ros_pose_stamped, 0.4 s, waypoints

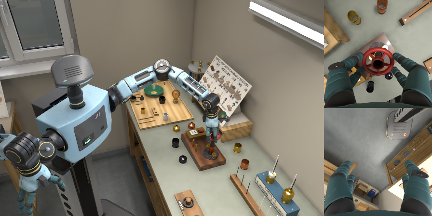R 270 -390 425, 0 0 -100, 0 100 0, 112, tips 19 -66 131, 19 66 131, -19 66 131, -19 -66 131. L 555 430 184, 16 6 -99, 24 -97 -2, 61, tips 18 39 131, 19 -39 131, -19 -39 131, -19 39 131. Base. Camera 867 -657 1175, -40 69 -59, 86 51 0
right_pose: {position: {x: 0.2701, y: -0.3897, z: 0.4245}, orientation: {x: 0.000, y: -1.000, z: -0.001, w: 0.000}}
right_gripper: {position: 0.1117}
right_thumb: {thumb_x: 0.0186, thumb_y: -0.0659, thumb_z: 0.1312}
right_index: {index_x: 0.0186, index_y: 0.0657, index_z: 0.1312}
right_middle: {middle_x: -0.0186, middle_y: 0.0657, middle_z: 0.1312}
right_ring: {ring_x: -0.0186, ring_y: -0.0657, ring_z: 0.1312}
left_pose: {position: {x: 0.5549, y: 0.4304, z: 0.1837}, orientation: {x: -0.989, y: -0.122, z: -0.083, w: 0.021}}
left_gripper: {position: 0.0613}
left_thumb: {thumb_x: 0.0185, thumb_y: 0.0389, thumb_z: 0.1305}
left_index: {index_x: 0.0186, index_y: -0.0385, index_z: 0.1310}
left_middle: {middle_x: -0.0186, middle_y: -0.0387, middle_z: 0.1312}
left_ring: {ring_x: -0.0186, ring_y: 0.0393, ring_z: 0.1311}
base: {forward: 0.0000, left: 0.0000, turn_left: 0.000}

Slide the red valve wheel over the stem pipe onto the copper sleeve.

right_pose: {position: {x: 0.2715, y: -0.3892, z: 0.4244}, orientation: {x: 0.000, y: -1.000, z: 0.000, w: 0.001}}
left_pose: {position: {x: 0.5569, y: 0.4307, z: 0.1802}, orientation: {x: -0.992, y: -0.123, z: -0.004, w: -0.001}}
left_gripper: {position: 0.0465}
left_thumb: {thumb_x: 0.0187, thumb_y: 0.0277, thumb_z: 0.1297}
left_index: {index_x: 0.0206, index_y: -0.0197, index_z: 0.1280}
left_middle: {middle_x: -0.0166, middle_y: -0.0198, middle_z: 0.1282}
left_ring: {ring_x: -0.0166, ring_y: 0.0201, ring_z: 0.1281}
base: {forward: 0.0001, left: 0.0000, turn_left: 0.000}
